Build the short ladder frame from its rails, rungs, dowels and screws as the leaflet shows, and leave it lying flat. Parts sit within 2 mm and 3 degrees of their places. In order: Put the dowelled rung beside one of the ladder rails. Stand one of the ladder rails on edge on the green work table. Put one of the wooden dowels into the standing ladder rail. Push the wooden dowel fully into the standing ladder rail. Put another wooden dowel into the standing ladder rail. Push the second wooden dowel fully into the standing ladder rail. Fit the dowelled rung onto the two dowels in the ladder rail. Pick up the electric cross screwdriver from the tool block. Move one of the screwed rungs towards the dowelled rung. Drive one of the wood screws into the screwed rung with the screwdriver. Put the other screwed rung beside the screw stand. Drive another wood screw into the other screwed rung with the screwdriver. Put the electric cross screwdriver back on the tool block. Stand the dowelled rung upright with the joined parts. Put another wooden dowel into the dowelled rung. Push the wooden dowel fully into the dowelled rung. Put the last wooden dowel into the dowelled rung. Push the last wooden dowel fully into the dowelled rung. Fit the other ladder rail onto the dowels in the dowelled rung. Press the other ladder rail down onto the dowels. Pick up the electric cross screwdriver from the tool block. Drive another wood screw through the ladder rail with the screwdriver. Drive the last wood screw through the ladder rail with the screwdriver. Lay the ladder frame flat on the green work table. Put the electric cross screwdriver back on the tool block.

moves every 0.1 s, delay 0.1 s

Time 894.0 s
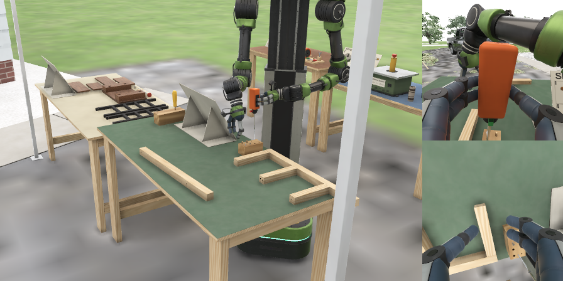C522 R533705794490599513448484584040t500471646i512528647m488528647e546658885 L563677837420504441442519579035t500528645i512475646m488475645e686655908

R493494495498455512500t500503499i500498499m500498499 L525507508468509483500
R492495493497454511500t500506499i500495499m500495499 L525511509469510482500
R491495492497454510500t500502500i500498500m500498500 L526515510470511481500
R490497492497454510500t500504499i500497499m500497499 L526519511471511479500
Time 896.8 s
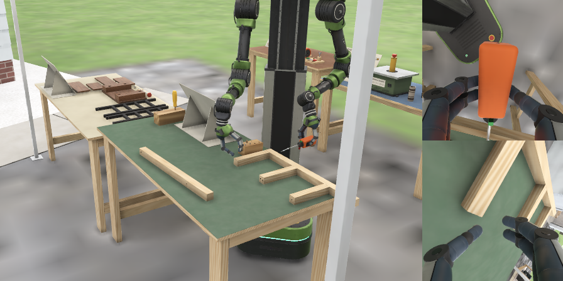C522 R534728787551580469582444489031t500476646i512523647m488523647e544658885 L634740851489599498558505419035t500528645i512475646m488475645e695651912

R501503502498492505500 L497502499497507497500
L498499501499502500500
L500499501
hold
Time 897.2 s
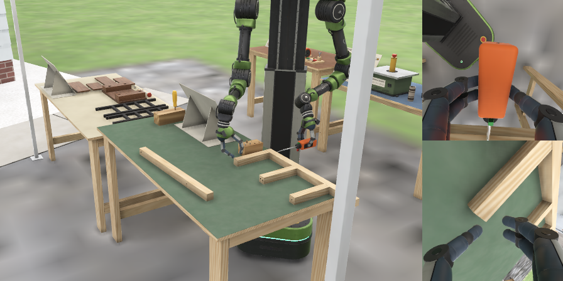C522 R535730788549582472586449500031t500476646i512523647m488523647e544658886 L633741850492600495551500414035t500527645i512475646m488475645e695651910

hold
R501506501 L496501498499500502500
R502512502499500499500 L493503496498500503500
R503518503 L493503496
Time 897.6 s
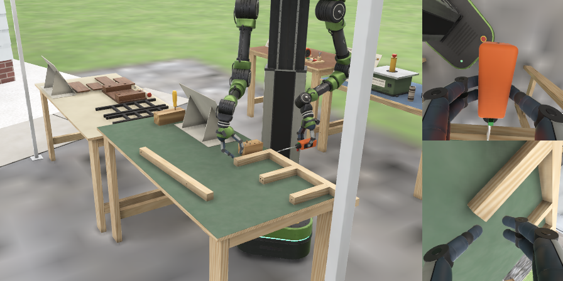C522 R535731788549582472586449500031t500476646i512523647m488523647e544658885 L633742849491599495551500414035t500527645i512475646m488475645e694651910

R503518503
R502512502
hold
hold
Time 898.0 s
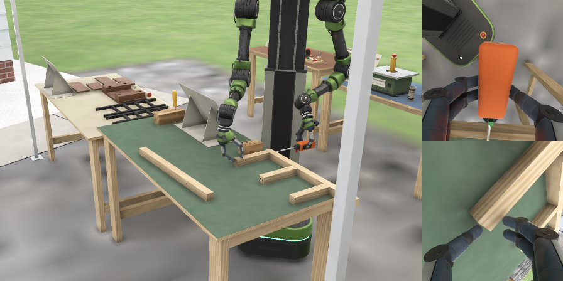C522 R536737788550582471585448500031t500476646i512523647m488523647e544658885 L631743848489599494551500414035t500527645i512475646m488475645e694652910

hold
L499499501
L497499500
L495498499
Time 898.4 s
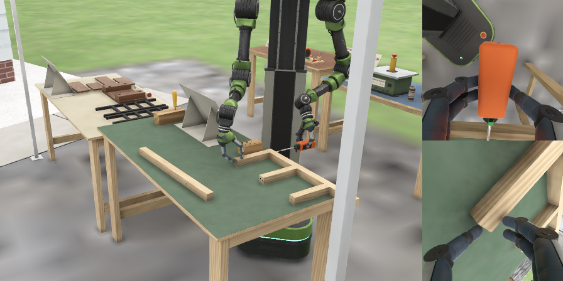C522 R536737789550582471585448500031t500476646i512523647m488523647e544658885 L631743848489599494551500414035t500527645i512475646m488475645e694652910

L495498498
L495498498
L495499498
L495499498
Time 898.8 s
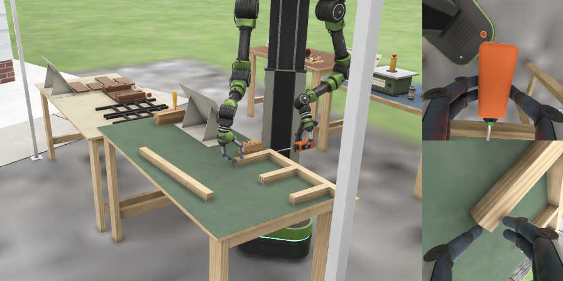C522 R536737789550582471585448500031t500476646i512523647m488523647e544658885 L629743847489599494551500414035t500527645i512475646m488475645e692653909

L496499498
L497499499
hold
hold
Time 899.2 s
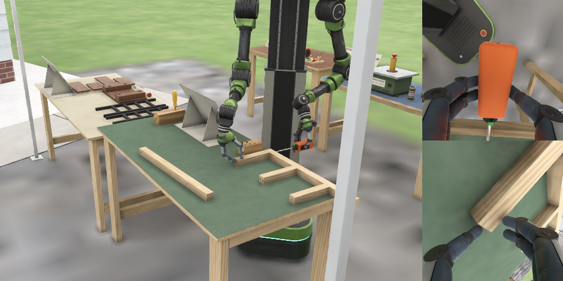C522 R536737789550582471585448500031t500476646i512523647m488523647e544658885 L628743846489599494551500414035t500527645i512475646m488475645e691653908

hold
R501502502 L496498499
R502505502 L492497497500500499500
R503508503 L489497495501500499500
R503509503 L488496494
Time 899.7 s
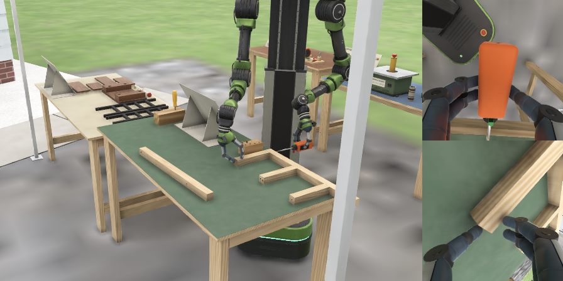C522 R536738789550582471585448500031t500476646i512524647m488523647e544658885 L626743846490599494551500414035t500527645i512475646m488475645e690654907

R504512504i500499500 L488497493501500499500
R506515505 L489497493
R507515505 L491498494
R508514506i500497502 L494498496500500499500t500463483
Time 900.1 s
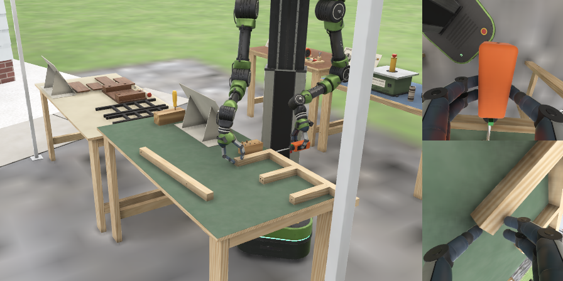C522 R536738789551581471585447501032t500476646i512526645m488523647e544658884 L622742843491599495551500414035t500527645i512475646m488475645e686656904

R509514507i500496502 L495499497
R510513508i500495503 L495499497
R510513508t500502499i500501502m500498499 L494498496
R510513508t500507498i500498501m500494498 L493498496
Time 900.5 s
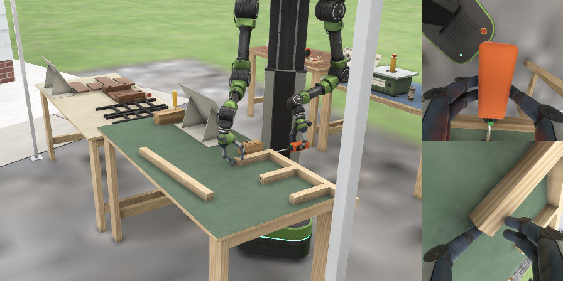C522 R537738789551581470584446500033t500475646i512525645m488523647e544658885 L621742843492600495551500414035t500527645i512475646m488475645e684657903

R510513508501500502500i500499501 L491497495
R511513509 L490497494
L489497494t500463481i500528489m500527491
hold
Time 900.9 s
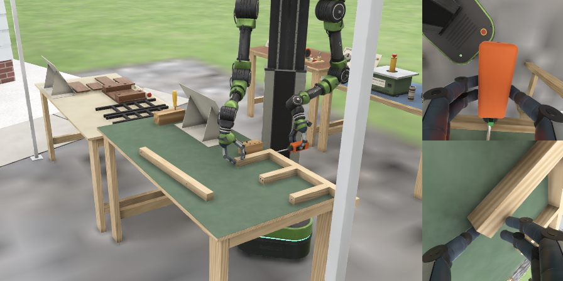C522 R538739789550581470585448501032t500474645i512527644m488518645e544659886 L621742842493600496551500414035t500527645i512475646m488475645e684657903

L489496494
hold
L489496494
hold
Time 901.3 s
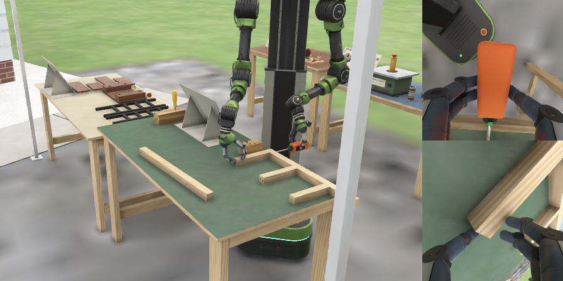C522 R538739789550581470586448501033t500473645i512527644m488518645e545659886 L621742842493600496552500414035t500526645i512474646m488474646e683657903

L489497494
hold
L489497494
L489496494
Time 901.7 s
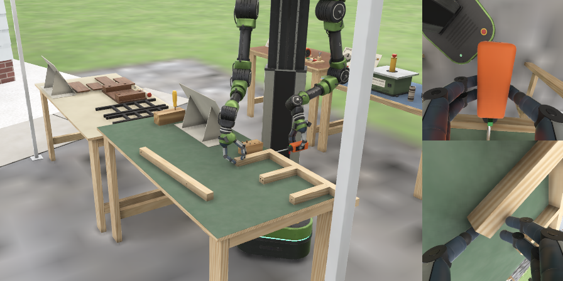C522 R538739789550581470586448501033t500473645i512527644m488518645e545659886 L620742842493600496552500414035t500526645i512474646m488474646e683657903

hold
L489496494
hold
L489497494
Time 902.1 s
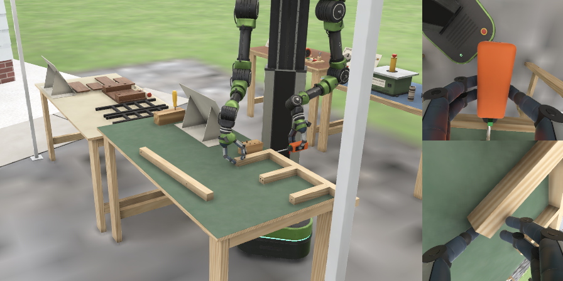C522 R538739789550581469586448501033t500473645i512527644m488518645e545659886 L620742842493600496552500414035t500526645i512474646m488474646e683657902

hold
L489497494
L489496494
hold
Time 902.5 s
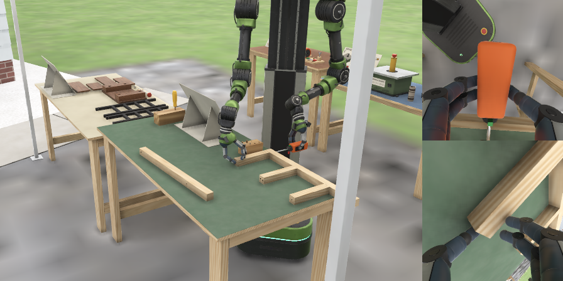C522 R538739789550581470586448501033t500473645i512527644m488518645e545659886 L620742842493600496552500414035t500526645i512474646m488474645e682657902

L489496494
hold
hold
L489496494
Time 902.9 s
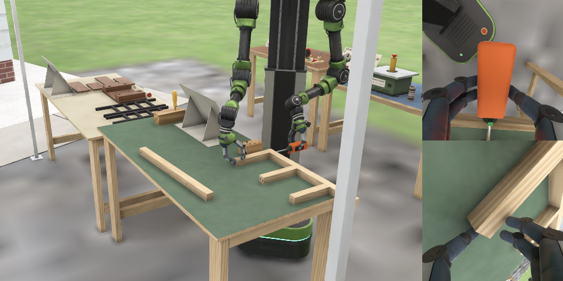C522 R538739789550581470586448501033t500473645i512527644m488518645e545659886 L619742841493600496552500414035t500526645i512474646m488474645e682657902

hold
hold
hold
hold
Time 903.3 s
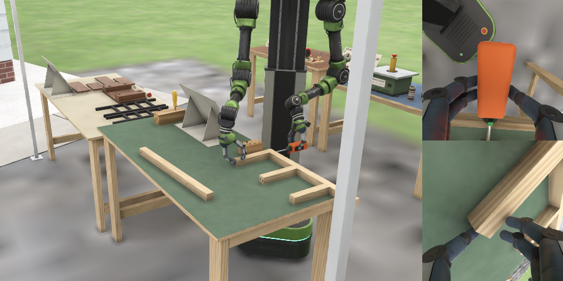C522 R538739789550581470586448501033t500473645i512528644m488518645e545659886 L619742841493600496552501414035t500526645i512474646m488474645e682658902

hold
hold
hold
R509514509 L490497495
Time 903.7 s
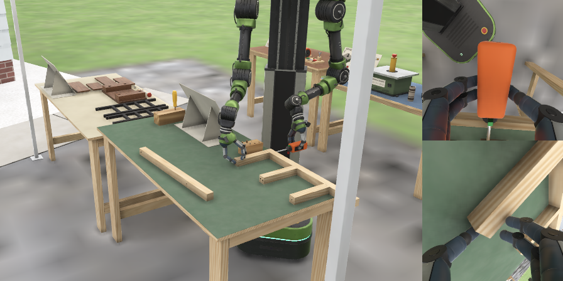C522 R538739789550581470585448501033t500473645i512528644m488518645e545659886 L619742841493600496552501414035t500526645i512474646m488474645e682658902

R508516510
R508517510
R508518511 L490497494
hold
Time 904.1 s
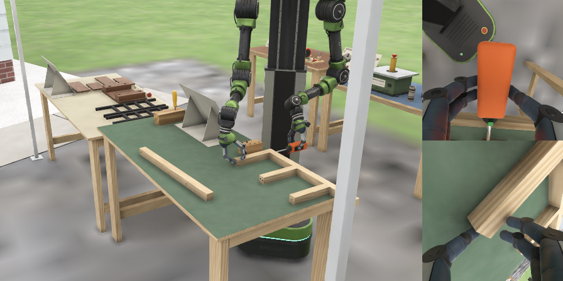C522 R537739789550581469585448501032t500474645i512529644m488518645e544658886 L619742841493600496552501414035t500526645i512474646m488474645e682658902

R509518511 L490497494
hold
L490496494
hold
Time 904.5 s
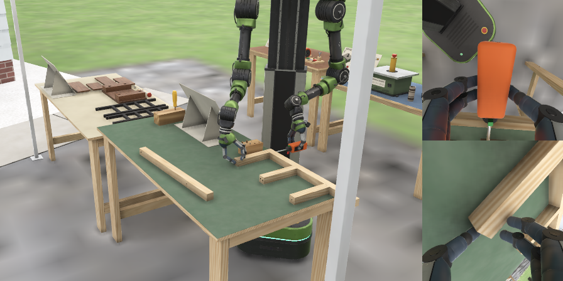C522 R537739789550581469585447501032t500475645i512530644m488518645e544658886 L619742841493600497552501414035t500526645i512474646m488474645e681658902

L489496494
hold
hold
hold
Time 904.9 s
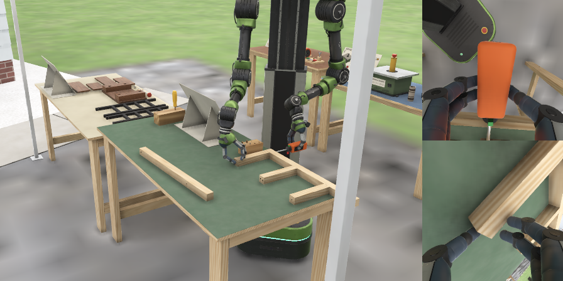C522 R537739789550581469585447501032t500475645i512530644m488518645e544658886 L618742841493600497552501414035t500526645i512474646m488474645e681658901

L489497494
L489497493
hold
L489496493
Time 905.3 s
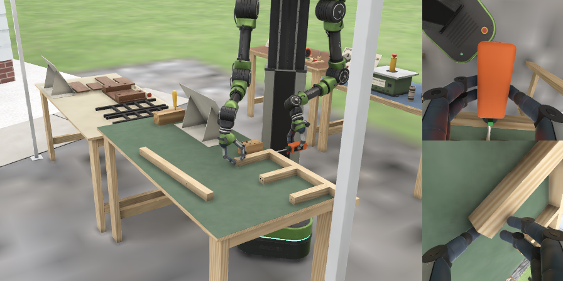C522 R537739789550581469585447501032t500475645i512530644m488518645e544658886 L618743841493600497552501414035t500526645i512474646m488474645e681658901

hold
hold
hold
L488496494
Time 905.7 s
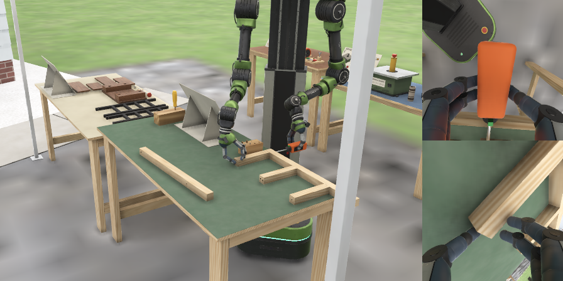C522 R537739789550581469585447501032t500475645i512530644m488518645e544658886 L618742841493600497552501414035t500526645i512474646m488474645e681658901

hold
hold
L489496493
hold
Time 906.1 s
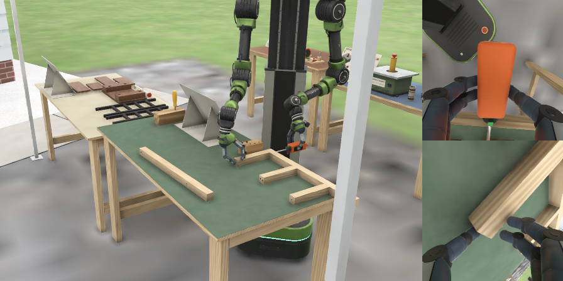C522 R537739789550581469585447501032t500475645i512530644m488518645e544658886 L618742841493600497552501414035t500526645i512474646m488474645e681658901

L489497493
L488497493
hold
hold
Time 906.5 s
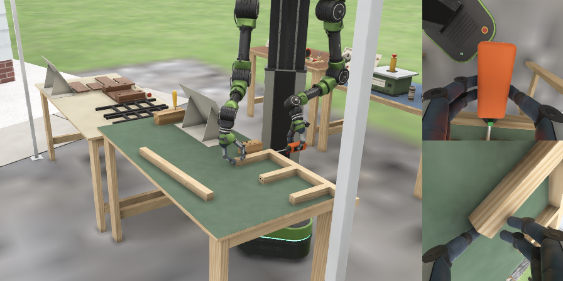C522 R537739789550581469585447501032t500475645i512530644m488518645e544658886 L618743840493600497552501414035t500526645i512474646m488474645e680658901

hold
L488496493
hold
hold
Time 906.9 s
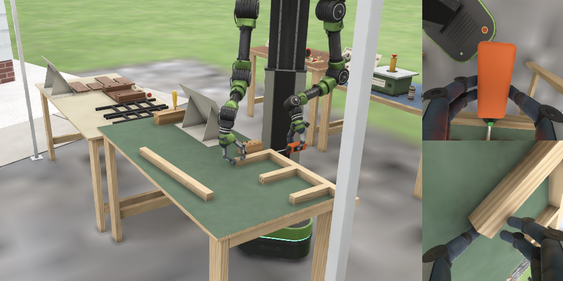C522 R537739789550581469585448501032t500475645i512529644m488518645e544658886 L618742840493600497552501414035t500526645i512474646m488474645e680658901

hold
hold
hold
hold
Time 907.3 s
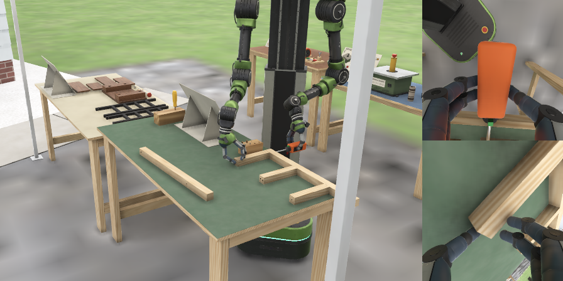C522 R537739789550581469585448501032t500475645i512530644m488518645e544658886 L617742840493600497552501414035t500526645i512474646m488474645e680658901

hold
hold
hold
hold
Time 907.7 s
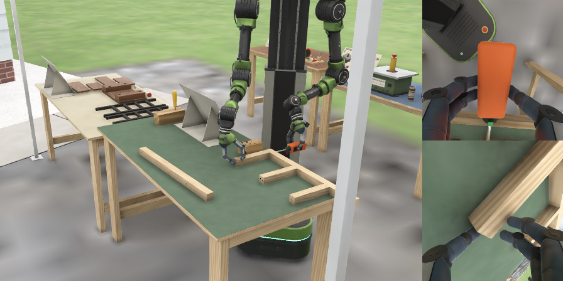C522 R537739789550581469585447501032t500475645i512530644m488518645e544658886 L617742840493600497552501414035t500526645i512474646m488474645e680658901

hold
hold
hold
L489496494
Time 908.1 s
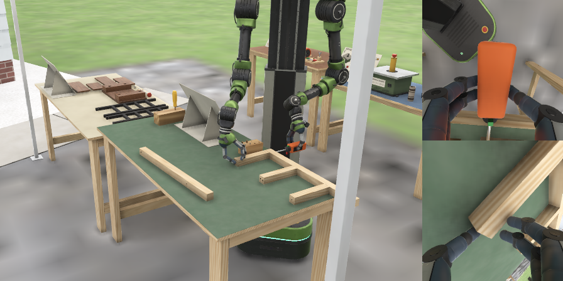C522 R537739789550581469585447501032t500475645i512530644m488518645e544658886 L617742840493600497552501414035t500526645i512474646m488474645e680658901

hold
L489496493
L489497493
hold
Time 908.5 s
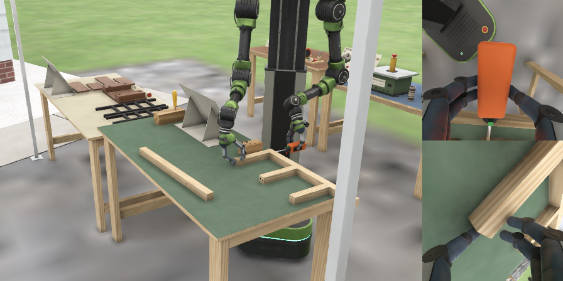C522 R537739789550581469585447501032t500475645i512529644m488518645e544658886 L617742840493600497552501414035t500526645i512474646m488474645e680658901

hold
L488496493
hold
hold
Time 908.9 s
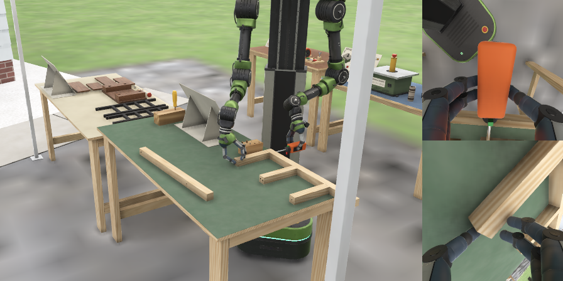C522 R537739789550581469585448501032t500475645i512529644m488518645e544658886 L617742840493600497552501414035t500526645i512474646m488474645e680658901

hold
hold
L488496493
hold
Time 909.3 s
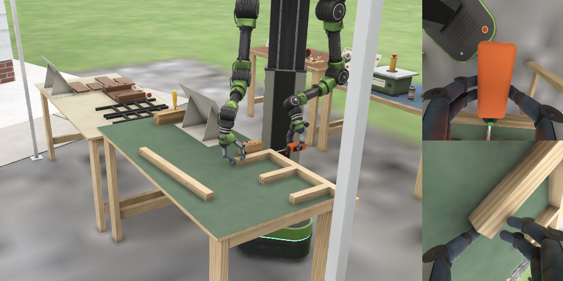C522 R537739789550581469585448501032t500475645i512529644m488518645e544658886 L617742840493600497552501414035t500526645i512474646m488474645e680658901

hold
L488497493
hold
hold
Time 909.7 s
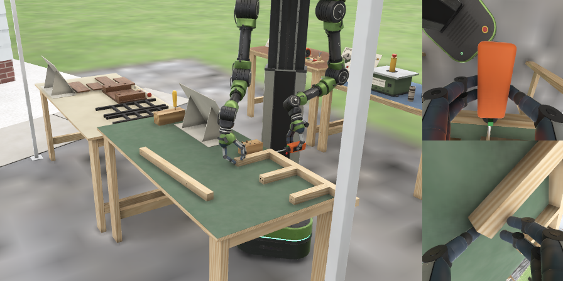C522 R537739789550581469585448501032t500475645i512529644m488518645e544658886 L617742840493600497552501414035t500526645i512474646m488474645e680658901

L488496492
hold
hold
L487496493
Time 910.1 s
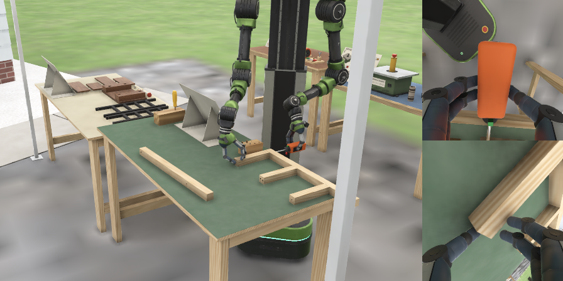C522 R537739789550581469585448501032t500475645i512529644m488518645e544658886 L617743840493600497552501414035t500526645i512474646m488474645e679658901

hold
hold
hold
hold
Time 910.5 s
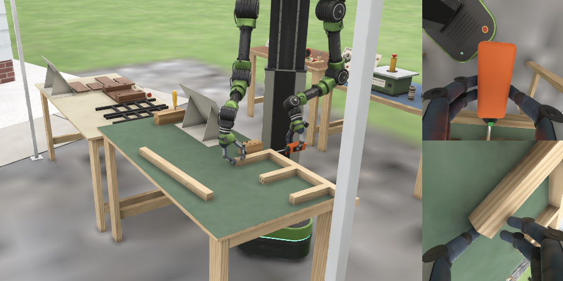C522 R537739789550581469585448501032t500475645i512529644m488518645e544658886 L617743840493600497552501414035t500527645i512474646m488474645e679658900

hold
hold
hold
hold
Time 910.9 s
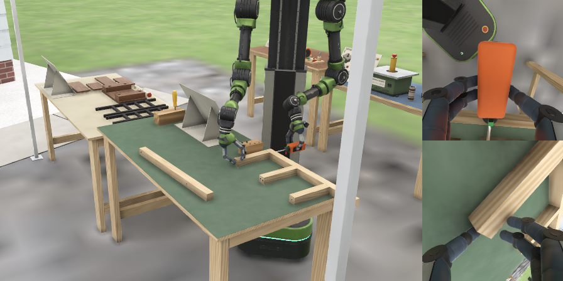C522 R537739789550581469585448501032t500475645i512529644m488518645e544658886 L616743840493600497552501414035t500527645i512474646m488474645e679658900

L489496493
hold
hold
hold
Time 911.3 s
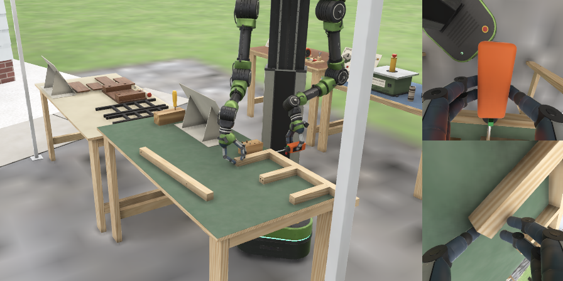C522 R537739789550581469585448501032t500475645i512529644m488518645e544658886 L616742840493600497552502414035t500527645i512474646m488474645e679658900

hold
hold
hold
L488496493
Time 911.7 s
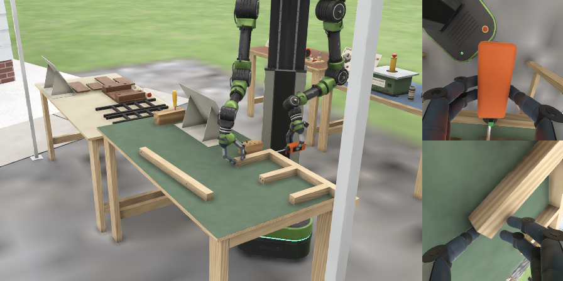C522 R537739789550581469585448501032t500475645i512529644m488518645e544658886 L616742840493600497552502414035t500527645i512474646m488474645e679658900

hold
hold
hold
hold
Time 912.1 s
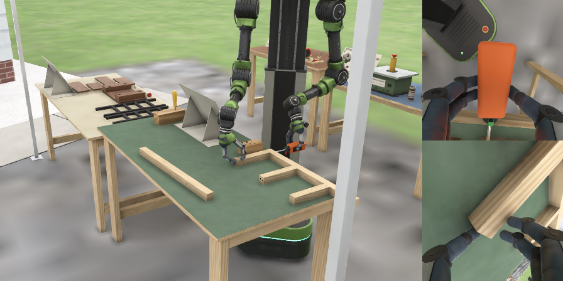C522 R537739789550581469585448501032t500475645i512529644m488518645e544658886 L616742840493600498552502414035t500527645i512474646m488475645e679658900

hold
hold
L489496493
hold
hold
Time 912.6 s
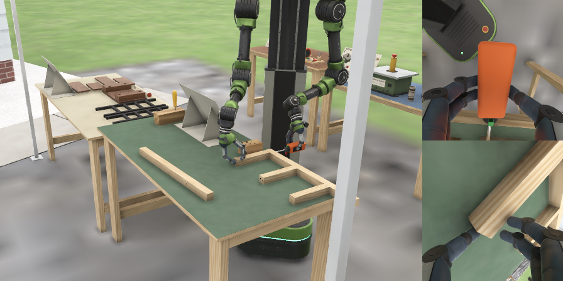C522 R537739789550581469585448501032t500475645i512529644m488518645e544658886 L616742840493600498552502414035t500527645i512474646m488475645e679658900

hold
hold
hold
hold
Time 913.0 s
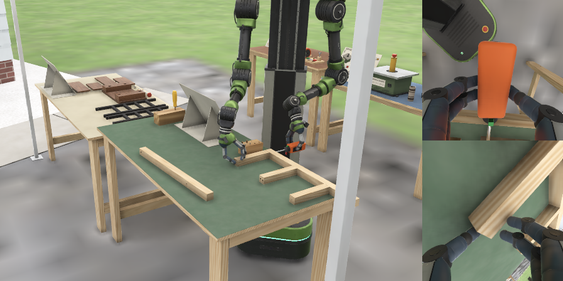C522 R537739789550581469585448501032t500475645i512529644m488518645e544658886 L616742840493600497552502414035t500527645i512474646m488475645e679658900

hold
hold
hold
hold
hold
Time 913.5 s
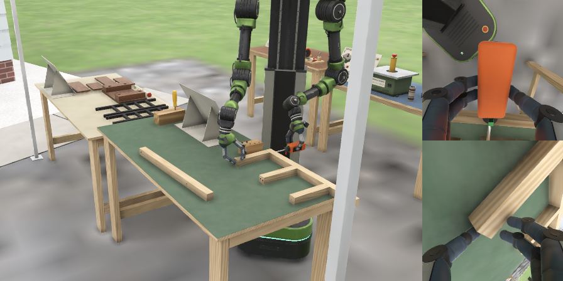C522 R537739789550581469585448501032t500475645i512529644m488518645e544658886 L616742840493600497552502414035t500527645i512474646m488475645e679658900

hold
hold
hold
R508512509t500506499m500501500 L493496495
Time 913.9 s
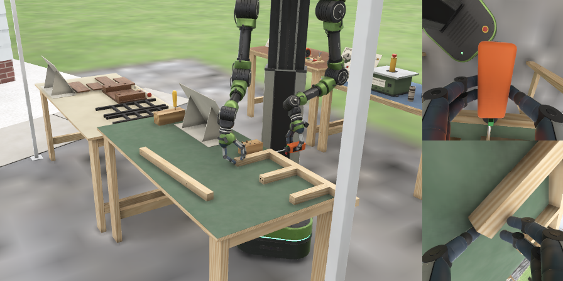C522 R537739789550581469585448501032t500475645i512529644m488518645e544658886 L616742840493600497552502414035t500527645i512474646m488475645e679658900

R506507508t500501500i500498502m500507501 L496496498
R506501508t500494500i500502502m500512501 L500496500
R505495508t500493500i500503502m500513501 L504497503
R504486507t500494501i500503502 L510498506
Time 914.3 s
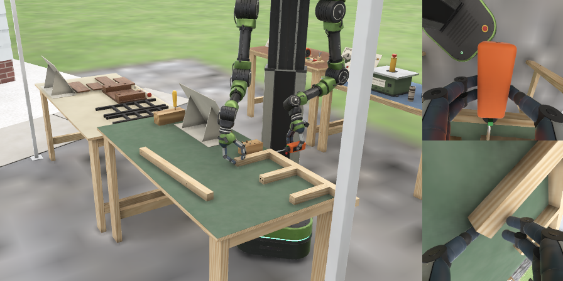C522 R538739790550581471585448501041t500469645i512530645m488525646e545659887 L617742840492600496551501414035t500526645i512474646m488474646e681658901

R503476504 L516498510
R502471502 L522499515t500465483i500530489m500530489
R501473501t500501500 L524499516
R501482501 L518500511
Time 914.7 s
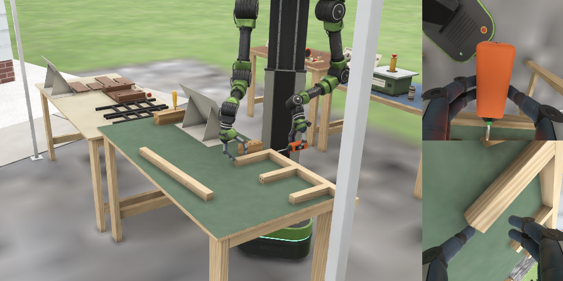C522 R538731791550582471585448500050t500465646i512532647m488532646e546660890 L622742843492600495551500414035t500525644i512473646m488473646e687656905

Rt500502499
L502499501
Rt500501500
hold
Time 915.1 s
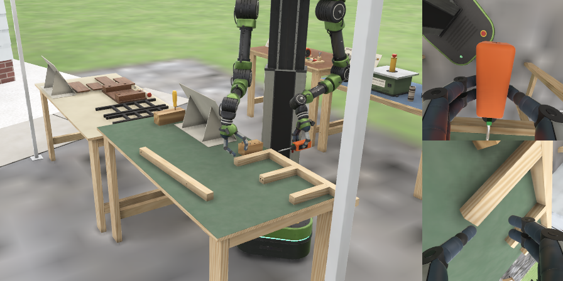C522 R539728791550582471585448500048t500467645i512532647m488532646e546660890 L625742845492600495551500414035t500525644i512473646m488473646e689655906

L501498501500499501500
R500499502 L504494497497495504500
L508489492494489507500
L513481485489481512500
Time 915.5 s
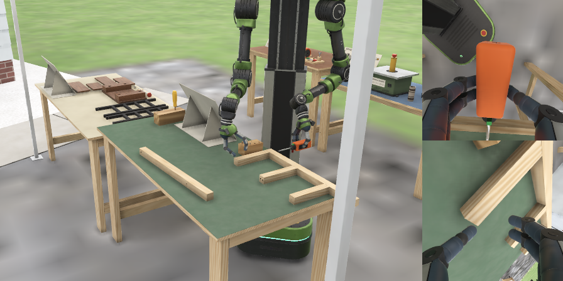C522 R539728791550582471585448500048t500467646i512532647m488532646e546660890 L626741844489599493554500416035t500525644i512473646m488473646e690654908

L515476481486476515500
L516471477484473518500
L515468474483473519500
L515465472482473520500
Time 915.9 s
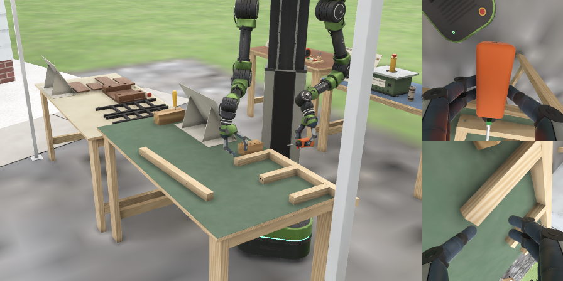C522 R539728791550582471585448500048t500467646i512532647m488532646e546660890 L631733837477593473575499434035t500525644i512473646m488473646e693650916

L514464471482473520500
L514462470481473520500
L514461469481474520500
L513460467480475521500
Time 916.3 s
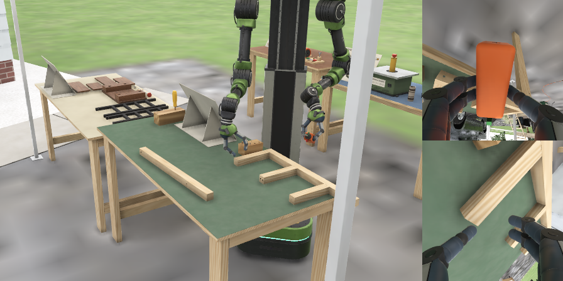C522 R539728791550582471585448500048t500467646i512532647m488532646e546660890 L636720825470578445592508461035t500525644i512473646m488473646e692648923

L514460467479476521500t500466484i500531488m500531488
L514459466479477521500
L514458466479477521500
L514458465478478522500
